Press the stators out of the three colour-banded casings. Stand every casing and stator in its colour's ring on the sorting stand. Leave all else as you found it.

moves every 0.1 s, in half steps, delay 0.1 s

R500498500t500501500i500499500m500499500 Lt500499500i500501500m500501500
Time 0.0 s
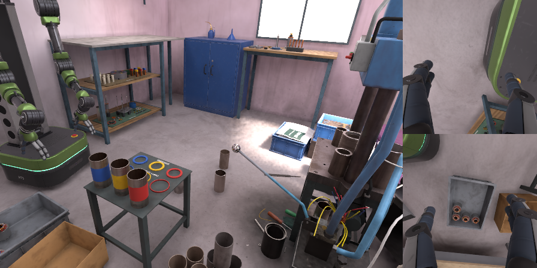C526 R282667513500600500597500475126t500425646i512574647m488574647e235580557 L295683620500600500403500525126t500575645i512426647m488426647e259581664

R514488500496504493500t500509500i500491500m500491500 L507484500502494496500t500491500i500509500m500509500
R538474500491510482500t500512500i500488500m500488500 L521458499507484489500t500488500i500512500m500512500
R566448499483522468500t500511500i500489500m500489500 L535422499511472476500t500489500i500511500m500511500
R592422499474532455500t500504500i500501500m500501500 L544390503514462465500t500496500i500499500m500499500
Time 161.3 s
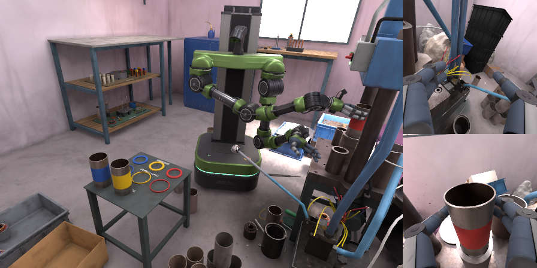C526 R691589510590517459458500409071t500458645i512545647m488546647e571615564 L627636482508512401404475489085t500552646i512449647m488449647e610683604

R375470481 L394576500537512458500t500501500i500499500m500499500
R352486456498506501500 L395602514547508451500
R344496442496508500500 L414622528555500449500
R341506434492510503500 L449636543560490453500
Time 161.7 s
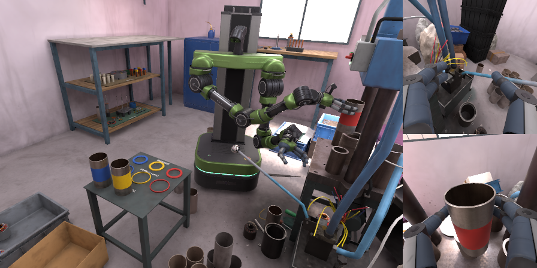C526 R675584509589518458457500410071t500458645i512545647m488546647e565625562 L612647482507527404400496492082t500550646i512450647m488451647e609683605

R341512434490512504500 L486640556561478457500
R339518435490514504500 L523640563559466466500
R339520435489518505500 L550634565553456472500
R339524438490520506500 L571628564547450480500
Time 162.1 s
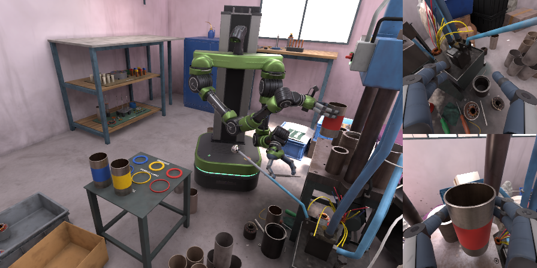C526 R650586498586517452452496413071t500458645i512545647m488546647e552636557 L608670490524553419404524487084t500551646i512450647m488450647e609683610

R340526440490522506500 L585620560540446485500
R339528443490522506500 L594618557532442492500
R339530443488524507500 L600616551526438496500
R338532445488524507500 L602618547519438500500
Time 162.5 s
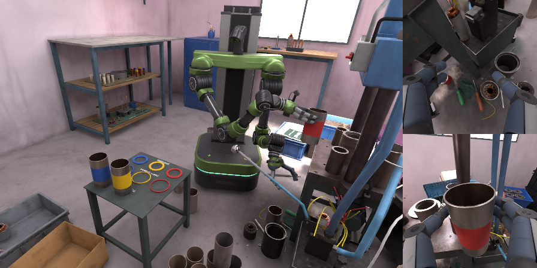C526 R627590490580517443444490418071t500458645i512545647m488546647e540644554 L619688499547565440412537471084t500551646i512450647m488450647e609682616

R340534447491526508500 L604620541511438503500
R339536450491526508500 L606622533504440507500
R338536453493528507500 L607624528496440509500
R337536454493528507500 L608624522490440514500
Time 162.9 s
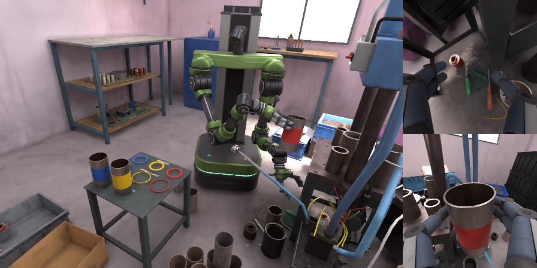C526 R602596481571517432434483427071t500458645i512545647m488546647e527652554 L636708506563570467426542447084t500551646i512450647m488450647e608682618

R338538455494528506500 L608624518483442515500
R337538458494530506500 L612622513476442518500
R339540461496530505500 L615620511471444518500
R338540464496530505500 L622614506464442518500
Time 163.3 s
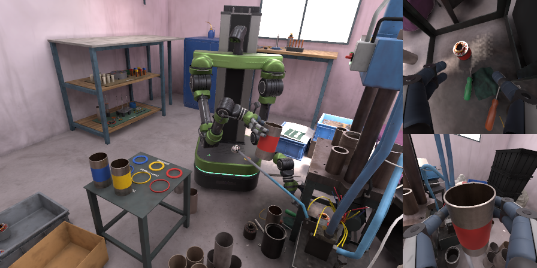C526 R572603473558517420423478440070t500458645i512545647m488546647e514658557 L656731510566574486447532421084t500551646i512450647m488450647e607682615

R338540467498528504500 L625604504458444517500
R337542470498528504500 L616582501461450513500
R338542471498528501500 L597558501466460510500
R339544476500528500500 L566532499477474505500
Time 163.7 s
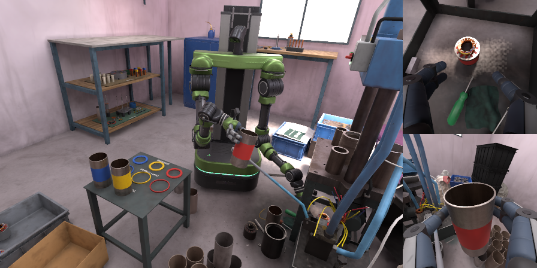C526 R546610467544517412415475453070t500458645i512545647m488546647e503664562 L675749511561579491472511404084t500551646i512450647m488450647e608683608

R337546481501528497500 L535514499487486501500
R338546486502528496500
R337548489503528493500
R338550493503526493500
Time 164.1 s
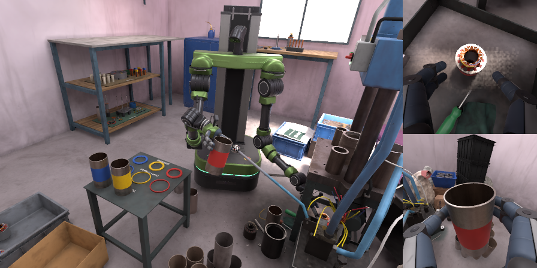C526 R520618463531517406409477466070t500458645i512545647m488546647e493668568 L683753511560579490483501401084t500551646i512450647m488450647e610683605

R338550497504526491500
R338552505503526489500
R338550509502526485500
R338552516501526483500
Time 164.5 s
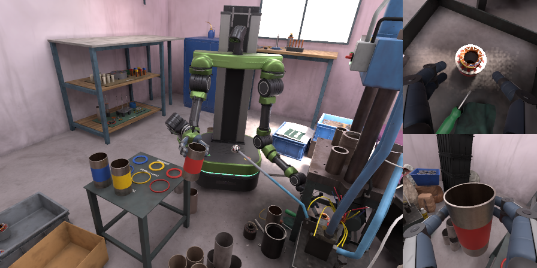C526 R494627463518517403404482479070t500458645i512545647m488546647e485671574 L683753511561579490484500401084t500551646i512450647m488450647e611683605

R343550520502526480500
R361544523502522480500
R384536523501520483500
R413526519500514486500
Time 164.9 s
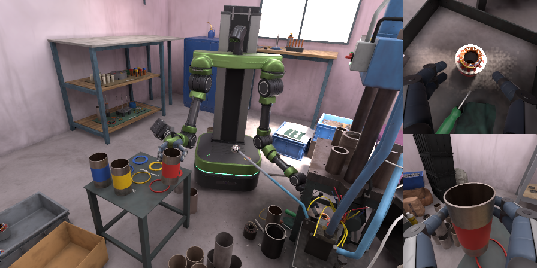C526 R468635465507517402401492492070t500458645i512545647m488546647e480673582 L683753511561579490484500401084t500551646i512450647m488450647e611683605

R437518516500512488500
R462508512
hold
hold
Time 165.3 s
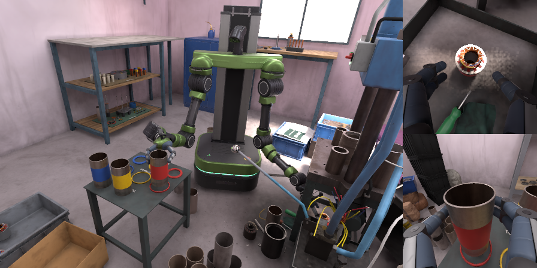C526 R456640468501517401400500499070t500458645i512545647m488546646e478674585 L683753511561579490484500401084t500551646i512450647m488450647e611683605

hold
hold
R503512501498500501500 L509512499
R503528501 L520524497
R503536501 L528536496
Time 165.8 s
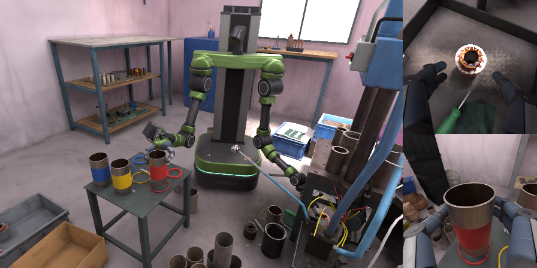C526 R455640468500517401400500500070t500458645i512545647m488546646e478674586 L683753511561579490484500401084t500551646i512450647m488450647e611683604

R503530501 L533538496
R501520502 L535540495
R501516502t500528495i500476497m500476497 L535540495
R501508502t500510499i500492500m500492500 L530534495
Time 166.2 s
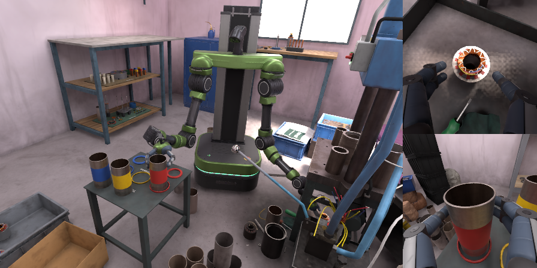C526 R456646468500517401400500500070t500458645i512545647m488546647e479676588 L688759510561579490484500401084t500551646i512450647m488450647e614682600

Rt500499500i500501500m500501500 L522526498
Rt500498500i500502500m500502500 L513516499
Rt500497500i500503500m500503500
Rt500496500i500503500m500503500
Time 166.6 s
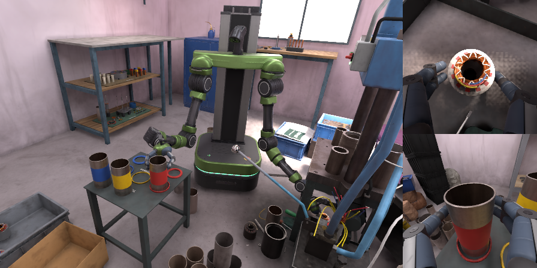C526 R456647468500516401400500500075t500456645i512548647m488548647e480676588 L692764509561579490484500401084t500551646i512450647m488450647e617681596

Rt500493500i500504500m500504500 Lt500497500i500504500m500504500
Rt500495500m500503500 Lm500505500
Ri500499500m500499500 Lt500496500i500504500
Rt500499501i500498500 Lt500496500i500504500m500505500
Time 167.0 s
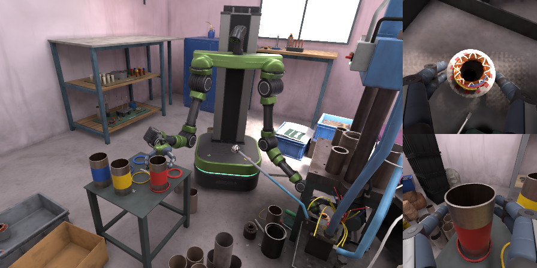C526 R456647468500516401400500499084t500450645i512551647m488552647e480676588 L692764509561579490484500401080t500549646i512452647m488452647e617681595

Ri500498500 Lt500496500i500505500m500505500
Lt500496500m500505500
Lt500496500i500505500m500505500
Lt500496500i500505500m500505500
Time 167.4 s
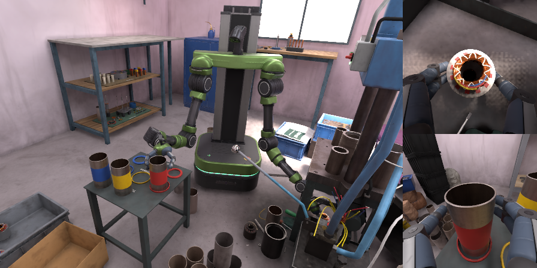C526 R456647468500516401400500499084t500449646i512550647m488550647e480676588 L692764509561579490484500401070t500545646i512457647m488458647e617681595

Lt500496500i500505500m500505500
Lt500501500i500505500m500505500
Lt500493499i500505499m500505499
Lt500479496i500515498m500515498
L500498500t500465490i500525494m500525494
Lt500463489i500527494m500527494
Lt500462488i500530493m500530493
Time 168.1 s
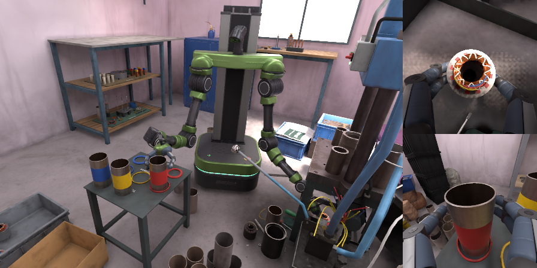C526 R456647468500517401400500500084t500449646i512550647m488550647e480676588 L692765509561579490484500401061t500540645i512461646m488462646e617681595

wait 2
R501494516t500495500i500505500m500505500 L498488504
R500490533 L493478504
R498482558 L485460507500502500500
R494476577499500498500t500503500i500497500m500497500 L475440506501506497500
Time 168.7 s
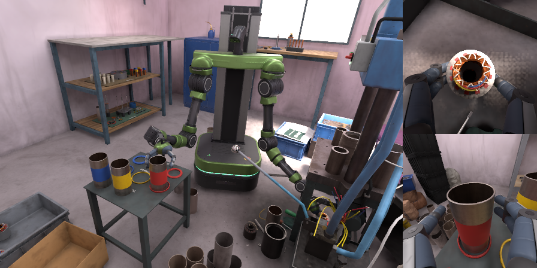C526 R456647471500517401400500499091t500445646i512553647m488554647e480676589 L691764510560579491484501401061t500540645i512461647m488462647e617682596

R472472588496498493500t500509500i500493500m500492500 L442414506512520493500
R449474588494496490500t500502500i500498500m500497500 L402392509523534488500
R415484572486492485500t500507500i500494500m500494500 L378374505530544484500
R390498550482488486500t500499500i500501500m500501500 L372364502532548480500
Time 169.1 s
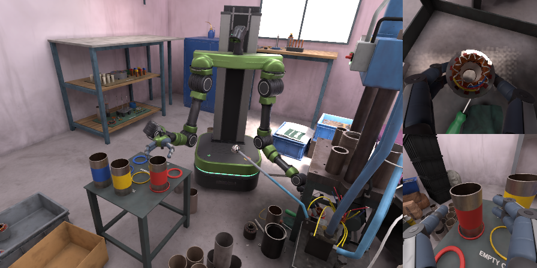C526 R452642484502515401400503498082t500450646i512550647m488549647e481678596 L681752511562578489472509404061t500540645i512461647m488462647e611683604

R378516513479486492500 L373360497528548478500
R379528479482490502500 L375358493526546477500
R384522447489498509500 L377358492522544479500
R393508430496508512500 L378358489521544480500
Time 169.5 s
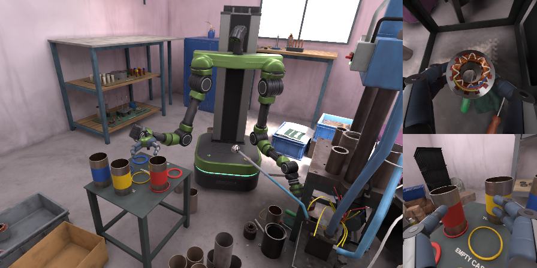C526 R433645486509504401401506491083t500450646i512550647m488549647e472676594 L661731511567572484451527417061t500540645i512461647m488462647e606682615

R407492431502514511500 L376360490517544482500
R422484443504516507500 L373362490513544483500
R447486465 L370368492511542484500
L367372491509544487500
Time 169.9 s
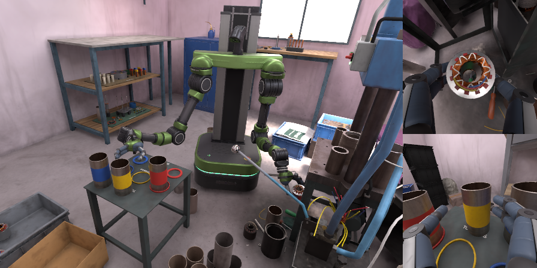C526 R418644476503504400400501497083t500450646i512550647m488549647e461669586 L642710509569567474436540434061t500540645i512461647m488462647e607682619

R490496495501504502500 L363378492507544489500
L358384495505546492500
L350392494504548495500
L346398495503548498500
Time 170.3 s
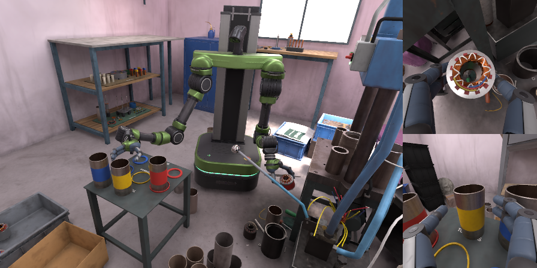C526 R416644474501505400400500499083t500450646i512550647m488549647e459667584 L620691508566564460425547453061t500540645i512461647m488462647e610682617

L341406495503550498500
L339414495503550501500
L335422497502552503500
L331430497500552504500
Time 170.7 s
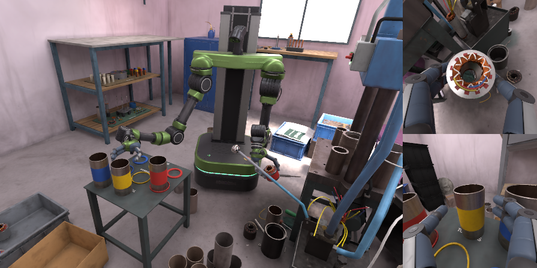C526 R416644474501505400400500499083t500450646i512550647m488549647e459667584 L598679507555564447417548472061t500540645i512461647m488462647e609683608

L329436498501552506500
L326440498501552506500
L326444498503552508500
R501496502 L325446499501552509500
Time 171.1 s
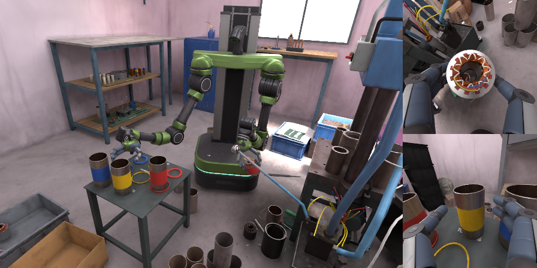C526 R416644474501505400400500499083t500450646i512550647m488549647e459667584 L568668507535566433411546500061t500540645i512461647m488462647e602682597

L326450500502550511500
L324452501502548511500
L324454501503548512500
L323456500504546514500
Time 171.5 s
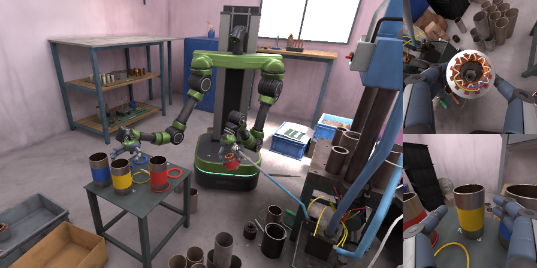C526 R415644474501505400400500499083t500450646i512550647m488549647e459667584 L540662507513568428412542524061t500540645i512461647m488462647e590679588

L325458499507544515500
L324460497508542516500
L323464493510540520500
L324468487514536522500
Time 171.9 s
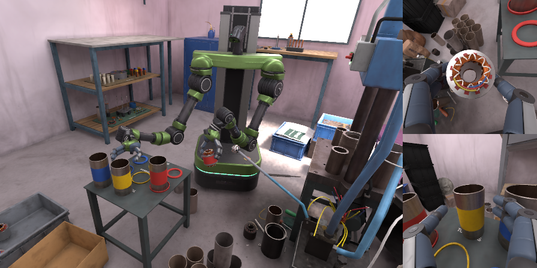C526 R415644474501505400400500499083t500450646i512550647m488549647e459667584 L511656506491571430418534546061t500540645i512461647m488462647e578673579

L326474474519532526500
L332482461524526527500
L359494449526518526500
L392502445525510525500
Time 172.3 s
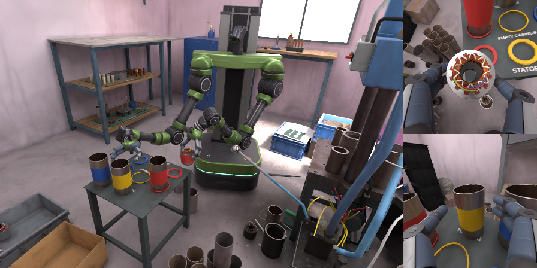C526 R415644474501505400400500499083t500450646i512550647m488549647e459667584 L483654503471576442424519562061t500540645i512461647m488462647e565663570

L431508446523502521500
L457508454518498517500
L480504468
Lt500464489i500530492m500530491
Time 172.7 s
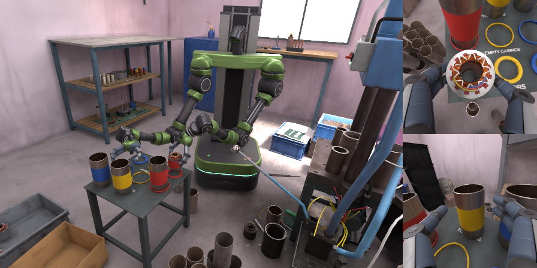C526 R415644474501505400400500499083t500450646i512550647m488549647e460667584 L471657495463579452424503565061t500540645i512461647m488462647e560655563

hold
hold
L501492502499500503500
hold
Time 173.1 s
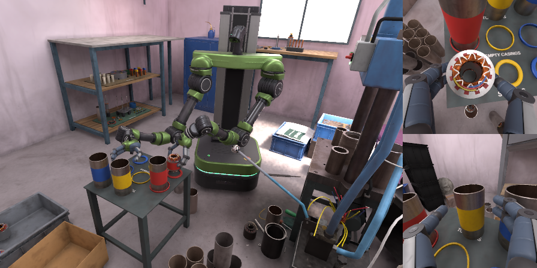C526 R415644474501505400400500499083t500450646i512550647m488549647e460667584 L470658493462579453423501564061t500540645i512461647m488462647e560654561

hold
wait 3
R504494502 L504490502
L504488502
hold
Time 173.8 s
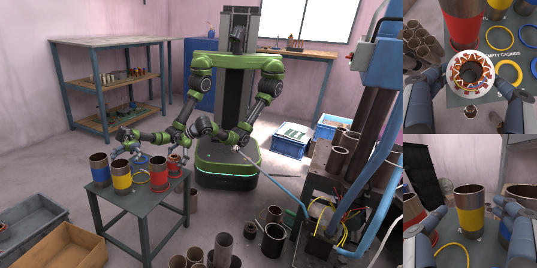C526 R416644474501505400400500499083t500450646i512550647m488549647e460667584 L470658493461579453423501564061t500540645i512461647m488462647e560655561

hold
L502492503500500500500
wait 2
R501504468 L501506502502500499500
R503512437 L501518502503500498500
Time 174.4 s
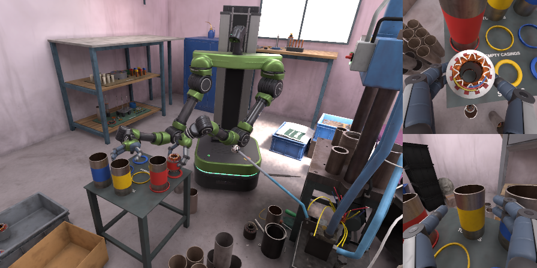C526 R416644474501505400400500499083t500450646i512550647m488549647e460667584 L470658493461579453423501564061t500540645i512461647m488462647e560655561

R505516410 L503526501
R506516404t500503500i500496500m500496500 L504524502
R505510410t500511500i500489500m500489500 L504516502
R504504420i500489500m500489500 L501514502t500472494i500523495m500523495
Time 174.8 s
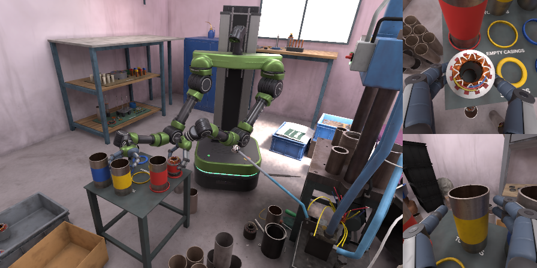C526 R416646463501505400400500499082t500450646i512550647m488549647e458663578 L470662493462580454423501564061t500540645i512461647m488462647e561655562

R504502434t500503500i500498500m500497500 Lt500490499i500508499m500508499
R503500448t500513498i500491499m500490499 Lt500501500i500499500m500499500
R503498467t500531491i500476495m500475495 Lt500502500i500498500m500498500
Rt500537488i500470493m500470493 Lt500503500i500497500m500497500
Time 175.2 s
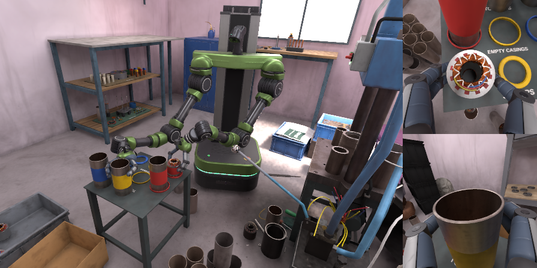C526 R416647451501505400400500499065t500459646i512541647m488541647e455657570 L470664493462580454423500564063t500542645i512460647m488461647e561656562

Rt500493501i500503501m500504501 Lt500503500i500496500m500496500
Rt500500502i500502502m500501502 Lt500505500i500495500m500494500
Rt500515497i500492500m500491499 Lt500504500
Rt500532489i500476494m500476494 Lt500502500
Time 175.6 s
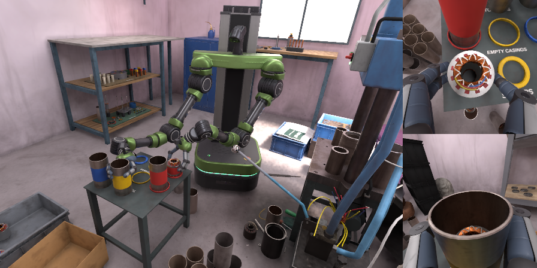C526 R416647449501505400400500499041t500470643i512529645m488529645e455656569 L470664493462580454423500564069t500545645i512457647m488458647e561656562

Rt500533486i500474492m500474492
Ri500479494m500479494
Ri500483496
Rt500530487m500482495
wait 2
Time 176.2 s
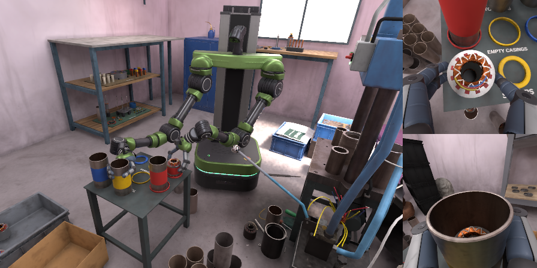C526 R416648449501505400400500499032t500474643i512523643m488523643e455655569 L470664493462580454423500564076t500548645i512454647m488454647e561656562

R501490502 L507486507t500505500i500494500m500494500
R501480502 L512470516
R503464501 L521448527
R503444501 L532434539t500503501i500497500m500497500
R509416499496500505500i500482495m500481495 L554436556500506504500t500510501i500490500m500490500
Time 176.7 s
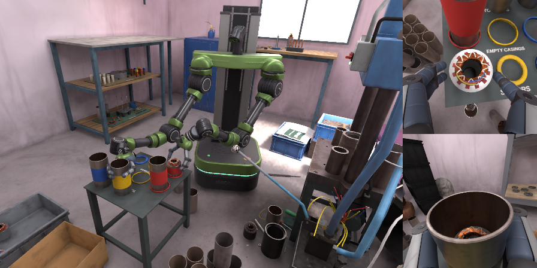C526 R416647449501506400400500499032t500474643i512523643m488523643e455656569 L472661495462580454423500564085t500552645i512449647m488449647e562656562

R516396499495498508500 L579452573501512509500t500512500i500488500m500488500
R532376499495494510500 L607492577503516517500
R547368496494492513500 L629528570505518523500
R571356496492488517500 L649546558506514529500
